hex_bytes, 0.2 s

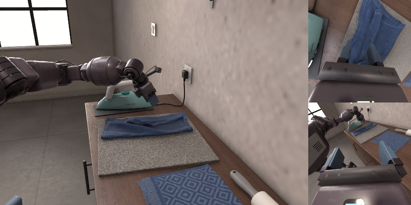R -214 231 224, 24 7 97, 97 8 -24, 94. L -7 419 1013, 43 87 24, 47 1 -88, 42. Camera 1395, 0 39 92, 100 -1 0

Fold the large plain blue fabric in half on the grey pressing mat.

8008008008008008000009AF8E99017BD83A8488CE
